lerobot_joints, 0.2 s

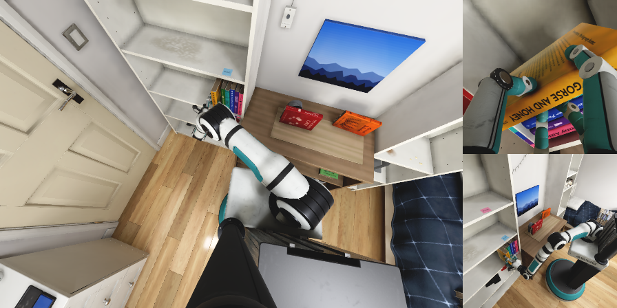R joints -53 83 72 67 -75 68, 645 408 84, 98 -17 -8, -17 -99 0, 33, tips 0 -20 144, 61 -21 152, 12 24 146, -13 24 147, -62 -21 152. Torso joints 745. Base. Camera -2 199 904, 36 5 -93, 16 -99 0
{"j1.pos": -53.0, "j2.pos": 82.8, "j3.pos": 72.3, "j4.pos": 66.7, "j5.pos": -74.6, "j6.pos": 67.5, "grip.pos": 21, "thumb_x.pos": 0.0, "thumb_y.pos": -20.0, "thumb_z.pos": 144.2, "index_x.pos": 61.3, "index_y.pos": -21.4, "index_z.pos": 152.5, "middle_x.pos": 12.4, "middle_y.pos": 23.5, "middle_z.pos": 145.9, "ring_x.pos": -12.9, "ring_y.pos": 23.5, "ring_z.pos": 146.6, "little_x.pos": -62.0, "little_y.pos": -20.8, "little_z.pos": 152.1, "t1.pos": 744.8, "forward.pos": 0.0, "left.pos": 0.0, "turn_left.pos": 0.0}

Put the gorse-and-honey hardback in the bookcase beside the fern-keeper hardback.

{"j1.pos": -51.3, "j2.pos": 85.8, "j3.pos": 67.1, "j4.pos": 66.2, "j5.pos": -74.9, "j6.pos": 66.0, "grip.pos": 11, "thumb_x.pos": 0.0, "thumb_y.pos": 3.6, "thumb_z.pos": 128.2, "index_x.pos": 52.6, "index_y.pos": -9.3, "index_z.pos": 152.7, "middle_x.pos": 3.7, "middle_y.pos": -1.0, "middle_z.pos": 132.4, "ring_x.pos": -2.6, "ring_y.pos": -2.9, "ring_z.pos": 131.8, "little_x.pos": -52.5, "little_y.pos": -7.5, "little_z.pos": 152.3, "t1.pos": 745.0, "forward.pos": 0.0, "left.pos": -0.1, "turn_left.pos": 0.0}
